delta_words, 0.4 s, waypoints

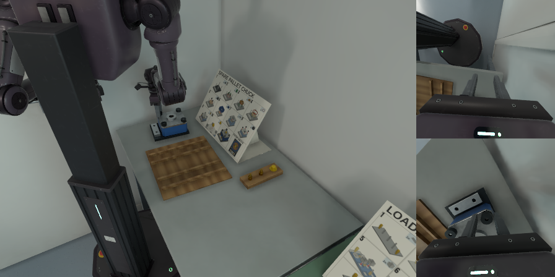R -267 749 1196, 1 100 0, 3 0 100, 37. L -513 650 1056, 0 100 0, -52 0 86, 37. Base. Camera 1590, -1 61 79, 100 2 0

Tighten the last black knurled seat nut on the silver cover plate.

R away 2 ccw 6 L away 1 tipaway 0 B500500501
